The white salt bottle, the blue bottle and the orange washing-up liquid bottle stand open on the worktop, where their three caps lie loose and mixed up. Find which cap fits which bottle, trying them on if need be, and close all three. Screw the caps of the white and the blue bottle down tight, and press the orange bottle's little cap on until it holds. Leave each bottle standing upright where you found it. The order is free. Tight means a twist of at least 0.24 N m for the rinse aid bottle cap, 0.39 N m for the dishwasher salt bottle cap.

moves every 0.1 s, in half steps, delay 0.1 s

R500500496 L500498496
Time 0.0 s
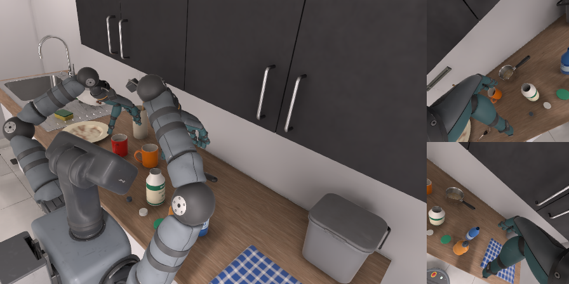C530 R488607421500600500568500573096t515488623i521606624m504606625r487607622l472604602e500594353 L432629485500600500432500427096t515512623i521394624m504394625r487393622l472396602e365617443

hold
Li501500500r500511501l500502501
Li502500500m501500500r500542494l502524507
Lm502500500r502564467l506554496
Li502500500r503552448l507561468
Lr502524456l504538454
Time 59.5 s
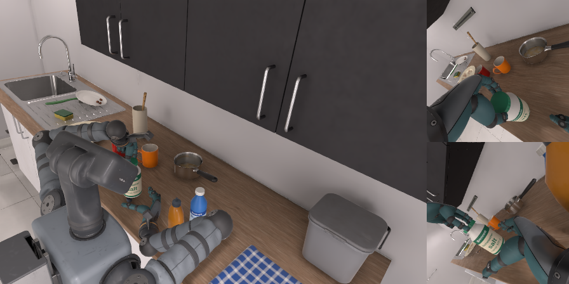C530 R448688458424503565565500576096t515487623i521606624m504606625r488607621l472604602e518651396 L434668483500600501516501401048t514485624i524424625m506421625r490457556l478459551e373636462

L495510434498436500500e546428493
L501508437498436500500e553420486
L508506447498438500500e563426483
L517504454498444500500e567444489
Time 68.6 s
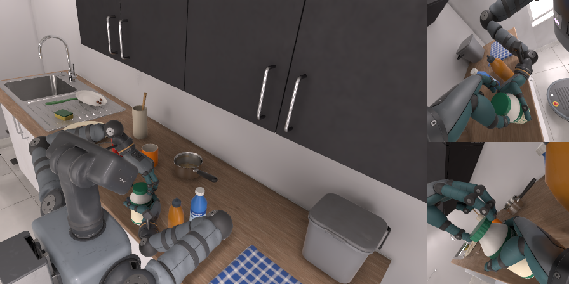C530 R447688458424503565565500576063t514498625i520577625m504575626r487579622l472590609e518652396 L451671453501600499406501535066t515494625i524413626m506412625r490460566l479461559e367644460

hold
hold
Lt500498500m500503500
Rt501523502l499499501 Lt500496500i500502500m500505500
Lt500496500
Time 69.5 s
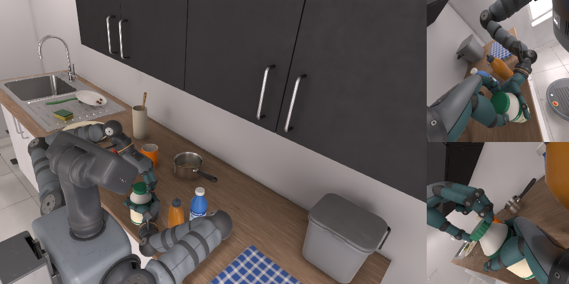C530 R447688458424503565565500576063t516498625i520577625m504575626r487578622l471591609e517652396 L451671453501600499406501535056t515488625i524417626m506419626r490460566l479461559e367644460

Lt500496500i500503500
Rt499523502i501485498l500498500 Lt500496500i500504500
Lt500501500i500505500
Lt500499500i500500499m500501500
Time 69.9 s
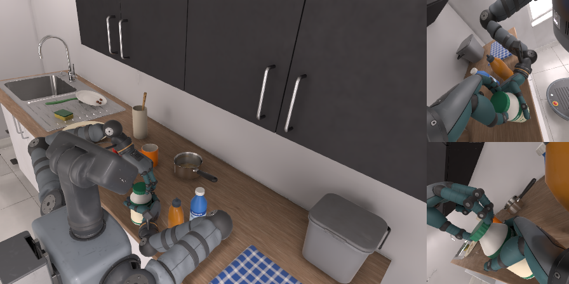C530 R447688458424503565565500576063t515498625i521577625m504575626r487579622l472589609e518652396 L451671453501600499406501535052t515485625i524419626m507417625r490460566l479461559e367644460

Lt500486498i499506499m499507499r500500498l500499499
Rl500498500 Lt501472494i499511498m499513497r500500497l501500497
Lt502465490i499517497m499517495
Lm500516496r500500497l501500497
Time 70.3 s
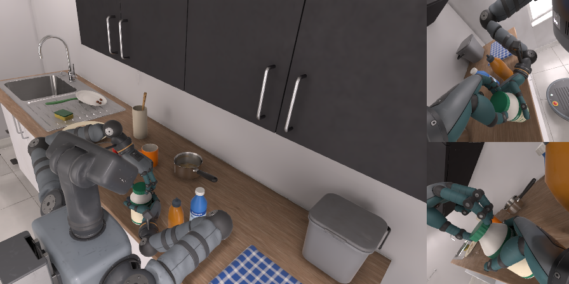C530 R448688458424503565565500576063t515498625i521577625m504575626r487579622l472588608e518652396 L451671453500600499406501535048t515483624i524421625m506419625r490460564l479461558e367644460

Lt502466490i498518497m500518496r500500497
Rl500498500 Ll501500498
Lr500500497l500500498
Lm500518495l500500498
Rt500517502i500488499m500495499r500495499
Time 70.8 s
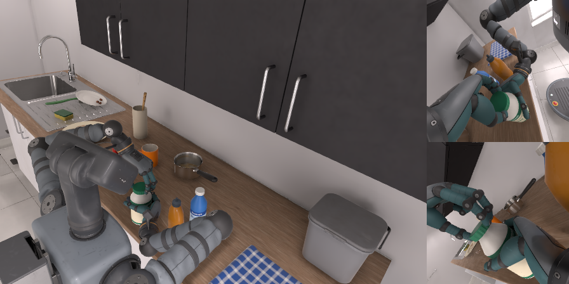C530 R448688458424503565565500576063t515498625i521577625m504575626r487579622l472586608e518652396 L451671453500600499406501535047t516483624i524422625m506419625r490460559l479461554e367644460

Rt500506501i500496500m500498500r500498500 Lr500499498l500499498
Rt500499500i500501500m500501500r500501500l500501500
Rm500501500r500501500
Rt499500500i500501500m500502500r500502500 Lr500499498l500499499
Rt499500500m500502499r500502500l501500500
Rt500497499i500505500m500507499r500507500l499511498
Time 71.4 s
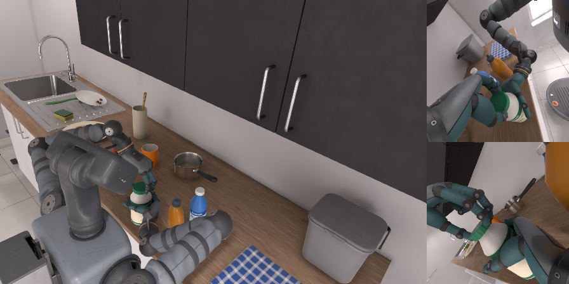C530 R447688458424503565565500576071t515494625i521581625m504578626r487582622l472587608e518652396 L451671453500600499406501535047t515483624i524422625m506419625r490459557l478459552e367644460

Rt500495499i500518500m500518499r500518499l499516495 Lr499498499l500499499
Rt500494499i500528497m500528499r500523499l499516493
Ri500520498m500521500l501508495
Ri500507499l501503498
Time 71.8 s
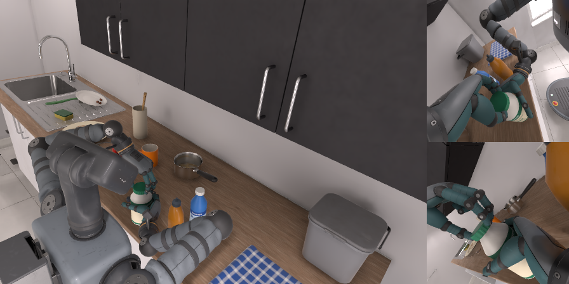C530 R447688458424503565565500576096t515488623i521605624m504601625r487602622l471604603e518652396 L451671453500600499406501535047t515483624i524422625m506419625r490457556l478458551e367644460

hold
Rl500499501 L498496498
Rt500501500 L489496505
L477496515
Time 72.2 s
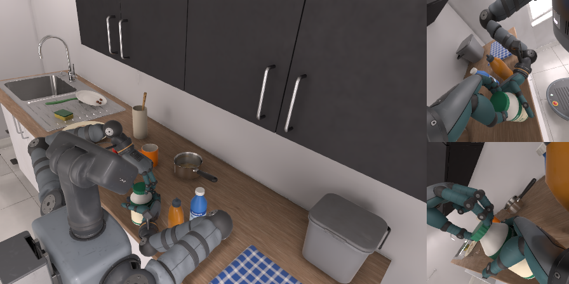C530 R447688458424503565565500576096t515487623i521606624m504606625r487606621l472605602e518652396 L450671454500600499406501535047t515483624i524422625m506419625r490457556l478458551e367645460

L467498526
L459498533
L456498535
L456496535502498500500
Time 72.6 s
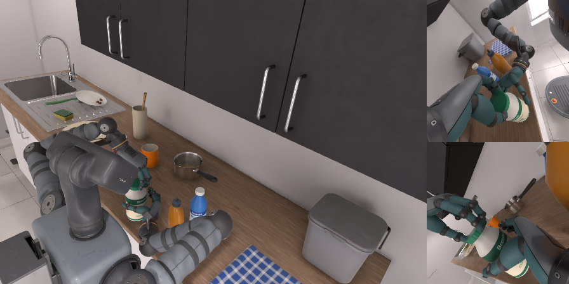C530 R447688458424503565565500576096t515488623i521606624m504606625r487606621l472604602e517652396 L442671460501600499406501535047t515483624i524422625m506419625r490457556l478458551e362651457

L458496535502488502500
L461496532500476502500
L471496531500458500500
L481496532500444500500
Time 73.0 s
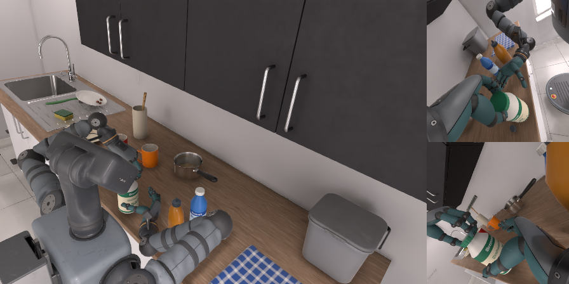C530 R447688458424503565565500576096t515488623i521606624m504606625r487606621l472604602e518652396 L433671469501600499402501522047t515483624i524422625m506419625r490457556l478458551e358656453

L490494533502438502500
L496494535502436502500
L504492536500436500500
L510492535500436500500
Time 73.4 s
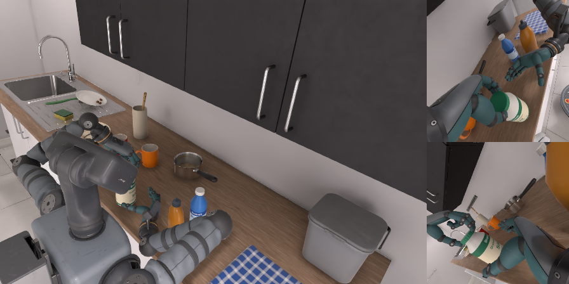C530 R447688458424503565565500576096t515488623i521606624m504606625r487606621l472604602e518652396 L431670477500600500404500474047t515483624i524422625m506419625r490457556l478458551e357658452

L516492532502434500500
L519490530502434500500
L525492527500436500500
L529494525500436500500
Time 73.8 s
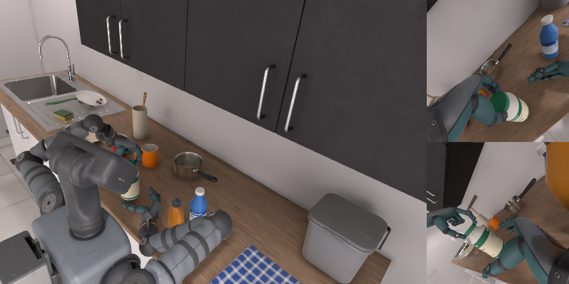C530 R447688458424503565565500576096t515488623i521606624m504606625r487606621l472604602e518652396 L434669485500600500428500430047t515483624i524422625m506419625r490457556l478458551e361652456

L532494521500436500500e543446527
L534494516502434500500
L536494512502434500500
L539500506500434500500
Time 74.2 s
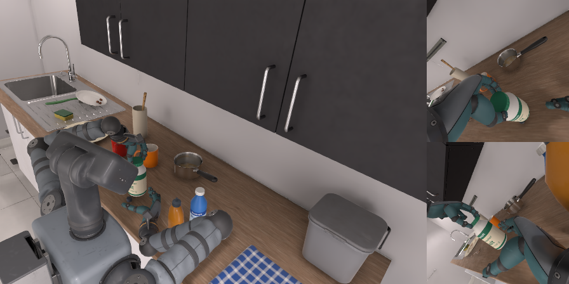C530 R447688458424503565565500576096t515488623i521606624m504606625r487606621l472604602e518652396 L442668491500600501470500405047t515483624i524422625m506419625r490457556l478458551e372640462

L538500502500436498500
L536502498500436498500
L536504494500434500500e587446507
L533506492500434500500e588440494
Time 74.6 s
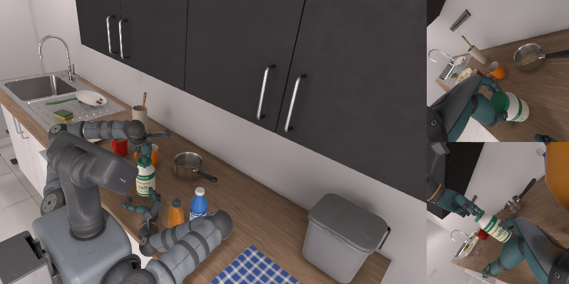C530 R447688458424503565565500576096t515488623i521606624m504606625r487606621l472604602e517652396 L450670492500600500520500402047t515483624i524422625m506419625r490457556l478458551e391628466

L529504491502436500500e583452489
L523508489502436500500e581464487
L517512490500436498500e573476488
L511514493500440498500e562492493
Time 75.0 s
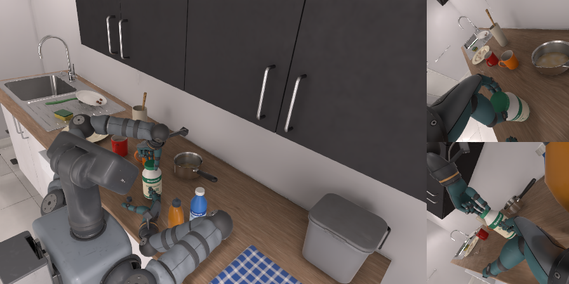C530 R448688458424503565565500576096t515488623i521606624m504606625r487606621l472604602e517652396 L456672490500600500564501423047t515483624i524422625m506419625r490457556l478458551e408619463

L506522495500460500500
L502528496500480500500
L500526496
L500520496
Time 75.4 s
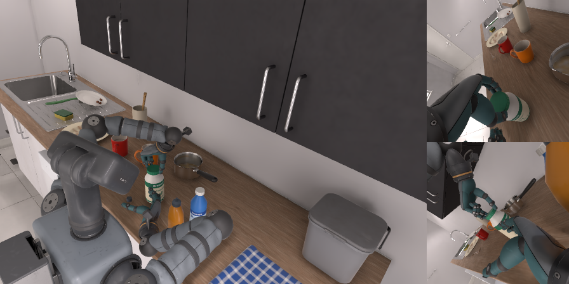C530 R447688458424503565565500576096t515488623i521606624m504606625r487606621l472604602e517652396 L458678490500600500582500443047t515483624i524422625m506419625r490457556l478458551e413621464

L500510496
hold
hold
hold
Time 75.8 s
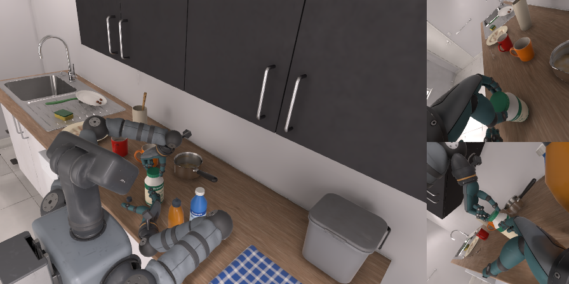C530 R447688458424503565565500576096t515488623i521606624m504606625r487606621l472604602e517652396 L458679490500600500582500443047t515483624i524422625m506419625r490457556l478458551e413622464

hold
hold
R502498496
hold
hold
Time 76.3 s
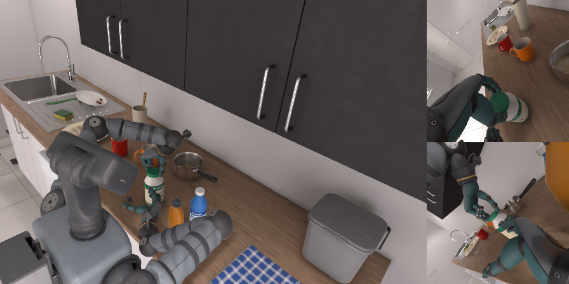C530 R448688458424503565565500576096t515488623i521606624m504606625r487606621l472604602e518651396 L458679490500600500582500443047t515483624i524422625m506419625r490457556l478458551e413622464

R500498498
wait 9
L500506498500500500500t503469491i497516497m501516496
Lt501485498i499507500m501507499
Lt501500500i501500500m500500501
Lt500501500i501499500m499499500
Lt500501500i500498500m499498500
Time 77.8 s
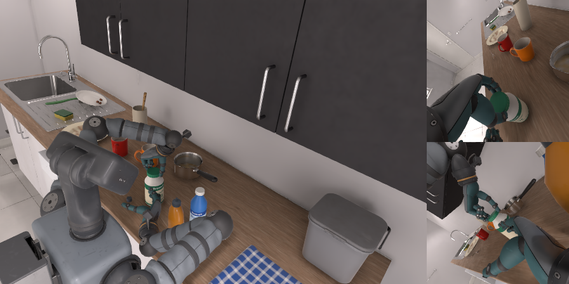C530 R448688458424503565565500576096t515488623i521606624m504606625r487606621l472604602e518651396 L458679490500600500582500443050t515485625i524421625m506419625r490457556l478458551e414622464

Lt500501500i500497500m500497500
L498500496t500502500i500496500m500496500
Lt501510500i500491500m501491500r500502504l501502504
Lt501514499i500490500m501490500r500501504l500501503
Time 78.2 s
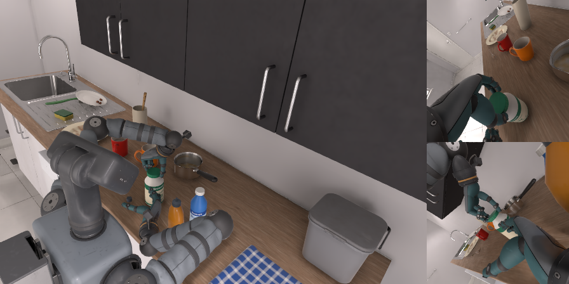C530 R448688458424503565565500576096t515488623i521606624m504606625r487606621l472604602e518651396 L458680490500600500582500443057t515488624i524418625m506415625r490457556l478458551e413622465

Lt501510500i499494500m501494500r500502507l501502506
Lt500503500m500499500l500501503
R500492496500504502500 L502490496t500498500m500502500r500500504l500500502
R498484496498508504500e504510498 L502476496r500500502l500500502
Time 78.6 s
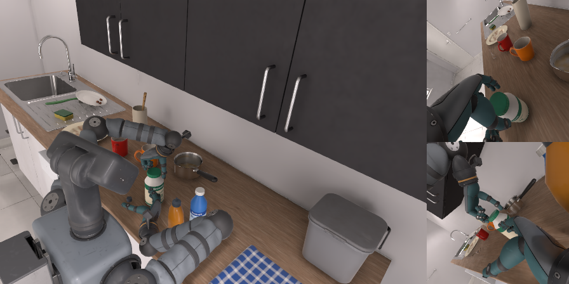C530 R448688458424503565565500576096t515488623i521606624m504606625r487606621l472604602e517651396 L457680490500600500582500443075t515499624i523410625m506408625r490460563l478461556e413622464

R493476495498510504500e504514498 L500466496502510498500r500500502
R491470493499512506500e496512502 L498462496505522493500m500501500
R487464495501512506500e493502507 L492462499509536489500r500500502l501500502
R483460496500510504500 L486462502508550485500
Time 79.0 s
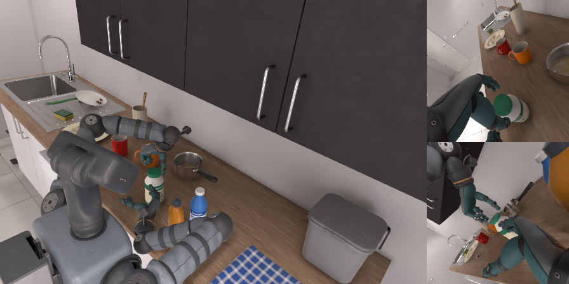C530 R447682458430501571571504570096t515488623i521606624m504606625r487606621l472604602e517653396 L457672490504600503575499434072t515497624i523410625m506409625r490459565l478461558e406619463

R483454496500508504500e491490507 L478462504508558483500
R485450496500508504500e500502502 L475462507506558483500
R489448495e504500498 L469466507504558485500
R496448496500502502500e504482496 L463472508502560486500
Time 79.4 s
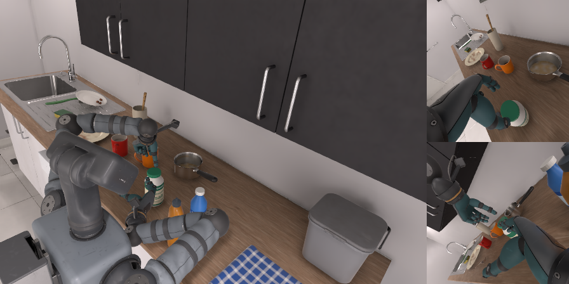C530 R443671457434499575575506566096t515488623i521606624m504606625r487606621l472604602e515652397 L453664492518598503539496408072t515497624i523410625m506410625r490459566l479461560e384625462

R500446496e501458494 L456488505501558488500
R502446498500500500500e501440490 L450510503499556492500
R508448497500498498500e506432479 L449538497500552496500
R512450499502494498500e513440470 L453566489500546502500
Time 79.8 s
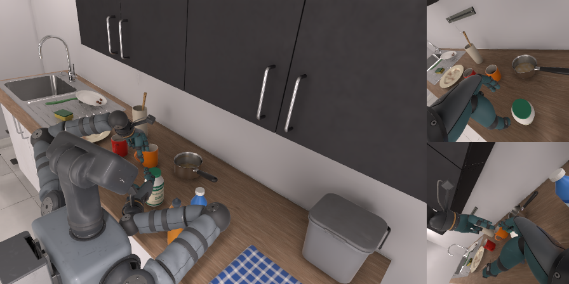C530 R443660458434499575575506566096t515488623i521606624m504606625r487606621l472604602e516640395 L443664493526596493496494400072t515497624i523410625m506410625r490459566l479461560e366643459

R514454498502492498500e516450466 L460584484503534506500
R516456496502492498500e518456464 L468592481505524510500
R514462496502492496500e512460464 L473598477505518511500
R512468499502490496500e508458463 L479596476507512513500
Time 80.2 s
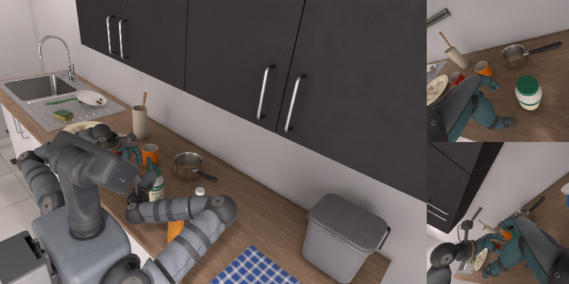C530 R446650458430500572572504570096t515488623i521606624m504606625r487606621l472604602e519629387 L434683490519598490472496404072t515497624i523410625m506410625r490459566l479461560e357661452

R510472499502490496500e508466467 L486586479510506517500
R508476499502492496500 L492574483510500517500e491490493
R506482499502494496500 L496556486510496517500
R504486498500494498500e502484484 L499538490510496517500
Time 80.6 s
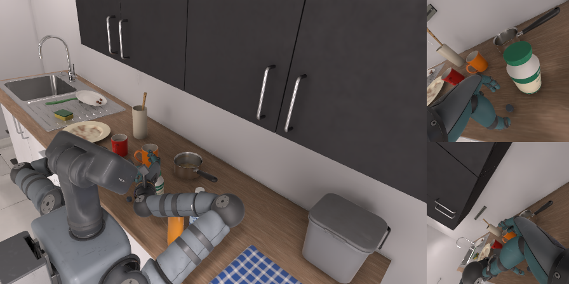C530 R448644458425502567567501575096t515488623i521606624m504606625r487606621l472604602e522624380 L431702486506600496469498405072t515497624i523410625m506410625r490459566l479461560e355662450

R502492496500496498500e499486490 L499518494507496509500
R500496496e498496498 L500506496502498504500
Re498500500
hold
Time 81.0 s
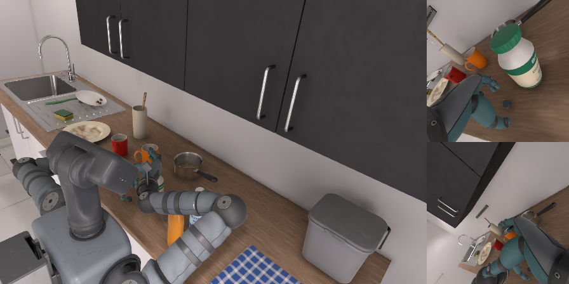C530 R448643458424503565565500576096t515488623i521606624m504606625r487606621l472604602e521622379 L431706486500600501471500404072t515497624i523410625m506410625r490459566l479461560e356660452

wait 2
L500498496
hold
R499500494
hold
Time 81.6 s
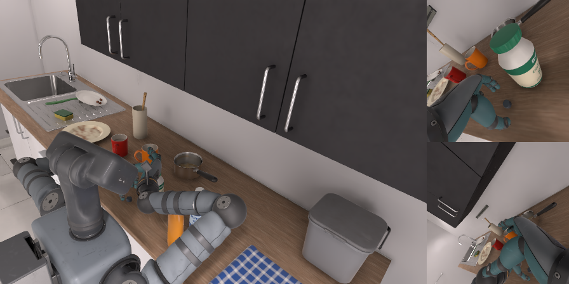C530 R448643458424503565565500576096t515488623i521606624m504606625r487606621l472604602e521622379 L431705486500600500471500404072t515497624i523410625m506410625r490459566l479461560e356660452

hold
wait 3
L502514498t500493500i500505500m500506500
L502530498t500488500i500511500m500511500
L500532496t500487500i500512500m500512500
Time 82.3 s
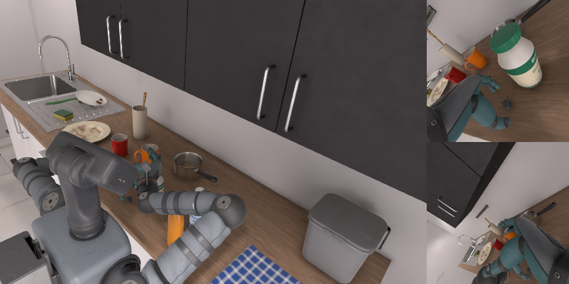C530 R448643458424503565565500576096t515488623i521606624m504606625r487606621l472604602e521622379 L431708486500600500471500404066t515494624i523413625m506413625r490459566l479461560e356660452

L500528496498500500500t500489500i500511500m500511500
L502522496t500497500i500501500m500501500r500500499
L502516498t500501500i500502500m500502500r500501500
L500508498t500498500i500503500m500503500
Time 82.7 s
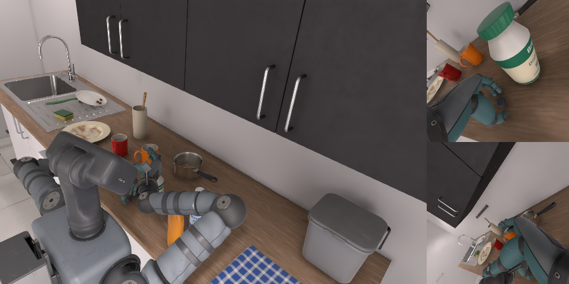C530 R448643458424503565565500576096t515488623i521606624m504606625r487606621l472604602e521622379 L431714486500600499471499404045t515482624i523423626m506423625r490459566l479461560e357660452

Lr500500499
L500500496t500491499i500505499m500505499r500500497l500500498
Lt500487498i500507499m500507498l501500497
Lt499500500i501500500m500499500r500500501l500500501
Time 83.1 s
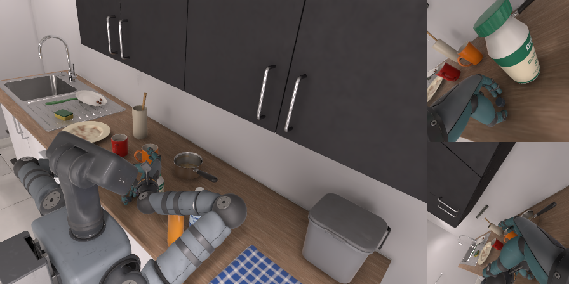C530 R448643458424503565565500576096t515488623i521606624m504606625r487606621l472604602e521622379 L431715486500600499471499404035t515478624i523428625m506428625r490460565l478461558e357660452

Ll500500502
Lt500507501i500495501m500496501l500500502
hold
Li500497500
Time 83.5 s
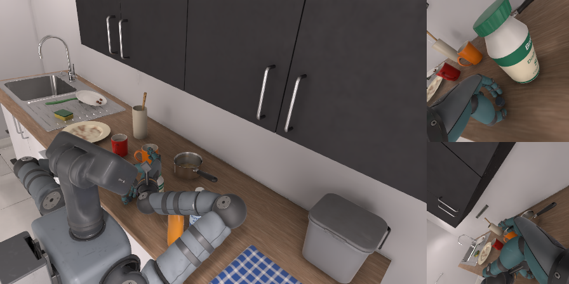C530 R448643458424503565565500576096t515488623i521606624m504606625r487606621l472604602e521622379 L431714486500600499471499404038t515480624i524426625m506426625r490460566l478461560e357660452

Li500497500
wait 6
Li500500501
Lt500496500i500504500m500505500
Li500505500
Lt500496500i500506499m500505500
Lt500497500i500506500m500505500
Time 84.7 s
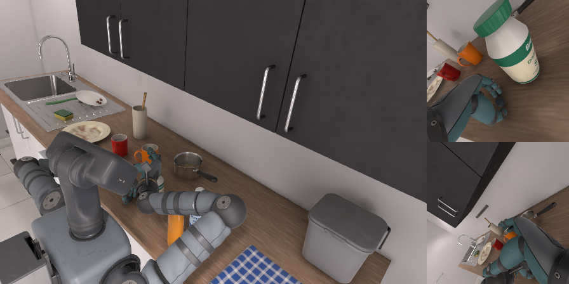C530 R448643458424503565565500576096t515488623i521606624m504606625r487606621l472604602e521622379 L431714486500600500471500404032t515477624i524429625m506431625r490460566l478461560e357660452

Lt500497500i500505500m500505500
Lt500497500i500504500m500505500
Lt500497500i500506500m500505500
Lt500496500i500505500m500505500
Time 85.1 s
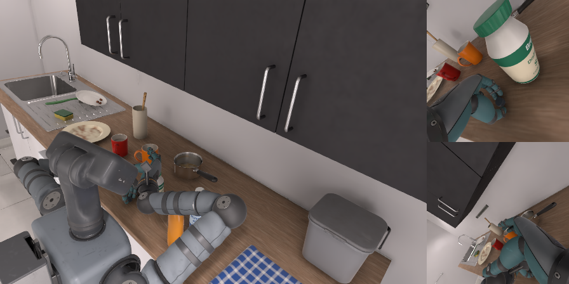C530 R448643458424503565565500576096t515488623i521606624m504606625r487606621l472604602e521622379 L431714486500600499471499404023t515473624i524434625m506436625r490460566l478461560e357660452

Li500505500m500505500
Lt499499500i500506500m500502500
Lt499501500i500506500m500499500
Li500506500m500499500
